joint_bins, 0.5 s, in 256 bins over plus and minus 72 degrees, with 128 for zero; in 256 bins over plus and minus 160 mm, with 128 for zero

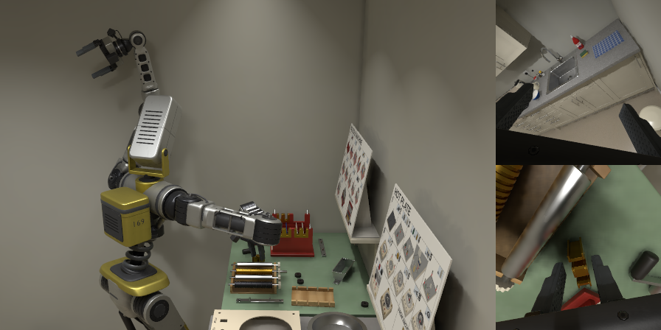R joints 81 75 -96 137 -114 74 -121, 343 -256 897, 24 3 -97, -10 99 0, 34. L joints 150 -9 12 42 14 104 120, -21 277 1624, -78 47 -42, 59 31 -75, 110. Torso joints 407. Base. Camera -906 -1544 1806, 65 70 -29, 73 -68 -1

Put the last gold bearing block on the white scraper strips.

125 126 126 126 124 125 129 79 128 128 128 128 128 128 128 255 128 128 128 128
